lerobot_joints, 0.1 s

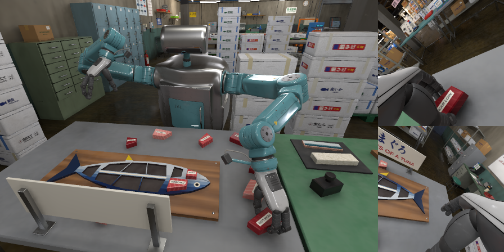R joints 128 55 -67 126 86 -115 85, 460 -253 239, 0 0 -100, 94 -35 0, 96, tips 15 -12 123, 21 106 124, 4 106 125. L joints 126 51 -121 81 68 -66 79, 669 432 33, 0 0 -100, -74 -67 0, 38, tips 15 -18 124, 21 -70 125, 4 -70 125. Torso joints 152. Base. Camera 1042 372 492, -81 -33 -48, -37 93 -2
{"right_j1.pos": 128.1, "right_j2.pos": 55.4, "right_j3.pos": -67.2, "right_j4.pos": 126.3, "right_j5.pos": 86.1, "right_j6.pos": -115.1, "right_j7.pos": 84.6, "right_grip.pos": 100, "right_thumb_x.pos": 15.0, "right_thumb_y.pos": -12.0, "right_thumb_z.pos": 123.1, "right_index_x.pos": 21.2, "right_index_y.pos": 105.7, "right_index_z.pos": 124.2, "right_middle_x.pos": 4.1, "right_middle_y.pos": 106.4, "right_middle_z.pos": 125.3, "left_j1.pos": 125.9, "left_j2.pos": 51.4, "left_j3.pos": -120.9, "left_j4.pos": 80.8, "left_j5.pos": 67.5, "left_j6.pos": -65.8, "left_j7.pos": 79.2, "left_grip.pos": 39, "left_thumb_x.pos": 15.4, "left_thumb_y.pos": -17.5, "left_thumb_z.pos": 124.4, "left_index_x.pos": 20.8, "left_index_y.pos": -70.1, "left_index_z.pos": 125.3, "left_middle_x.pos": 4.1, "left_middle_y.pos": -70.3, "left_middle_z.pos": 125.2, "t1.pos": 151.7, "forward.pos": 0.0, "left.pos": 0.0, "turn_left.pos": 0.0}

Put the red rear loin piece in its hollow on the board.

{"right_j1.pos": 128.1, "right_j2.pos": 55.5, "right_j3.pos": -67.2, "right_j4.pos": 126.3, "right_j5.pos": 86.1, "right_j6.pos": -115.0, "right_j7.pos": 84.5, "right_grip.pos": 100, "right_thumb_x.pos": 15.0, "right_thumb_y.pos": -12.0, "right_thumb_z.pos": 123.1, "right_index_x.pos": 21.2, "right_index_y.pos": 105.6, "right_index_z.pos": 124.3, "right_middle_x.pos": 4.0, "right_middle_y.pos": 106.3, "right_middle_z.pos": 125.3, "left_j1.pos": 129.3, "left_j2.pos": 50.6, "left_j3.pos": -119.5, "left_j4.pos": 81.9, "left_j5.pos": 69.7, "left_j6.pos": -69.2, "left_j7.pos": 76.8, "left_grip.pos": 24, "left_thumb_x.pos": 15.3, "left_thumb_y.pos": -24.7, "left_thumb_z.pos": 123.3, "left_index_x.pos": 20.9, "left_index_y.pos": -65.2, "left_index_z.pos": 124.4, "left_middle_x.pos": 4.3, "left_middle_y.pos": -66.7, "left_middle_z.pos": 124.2, "t1.pos": 151.8, "forward.pos": -0.2, "left.pos": 0.1, "turn_left.pos": 0.0}
